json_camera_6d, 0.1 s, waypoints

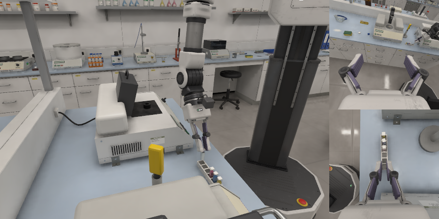R 118 113 583, 18 98 -12, -95 14 -28, 10. L 704 -75 207, -87 48 -6, -33 -50 80, 96. Camera 425, -1 -91 -42
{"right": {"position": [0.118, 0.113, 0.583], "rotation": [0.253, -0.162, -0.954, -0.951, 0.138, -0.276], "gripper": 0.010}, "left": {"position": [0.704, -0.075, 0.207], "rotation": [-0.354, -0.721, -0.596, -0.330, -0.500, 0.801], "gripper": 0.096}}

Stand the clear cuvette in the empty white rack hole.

{"right": {"position": [0.117, 0.123, 0.588], "rotation": [0.249, -0.159, -0.955, -0.953, 0.136, -0.271], "gripper": 0.008}, "left": {"position": [0.704, -0.074, 0.207], "rotation": [-0.355, -0.721, -0.595, -0.330, -0.499, 0.801], "gripper": 0.096}}
